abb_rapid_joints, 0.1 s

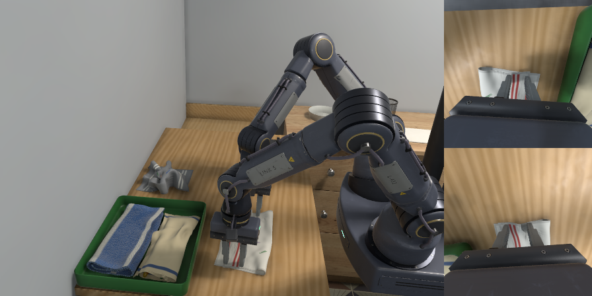R joints -26 50 7 94 -29 50 -32, 443 23 15, 0 0 -100, -100 10 0, 38. L joints 12 36 13 102 -37 50 -71, 468 233 15, -1 0 -100, 100 -10 -1, 28. Torso joints 486. Base. Camera 418 987 706, 10 -88 -46, -99 -13 2
T_ROB_R: MoveAbsJ [-25.8,50.4,6.6,94.0,-29.3,50.1,-32.3], vmax, fine, tool0;
T_ROB_R: g_MoveTo 38.4;
T_ROB_L: MoveAbsJ [11.8,35.6,13.0,101.7,-37.2,49.8,-70.7], vmax, fine, tool0;
T_ROB_L: g_MoveTo 28.3;
Set_torso [485.8];
Set_base [0.0,0.0,0.0];

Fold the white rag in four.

T_ROB_R: MoveAbsJ [-25.6,50.6,6.6,93.7,-29.3,50.2,-32.5], vmax, fine, tool0;
T_ROB_L: MoveAbsJ [11.6,36.0,13.0,100.8,-37.1,50.2,-70.8], vmax, fine, tool0;
T_ROB_L: g_MoveTo 28.4;
Set_base [0.0,-0.2,0.0];
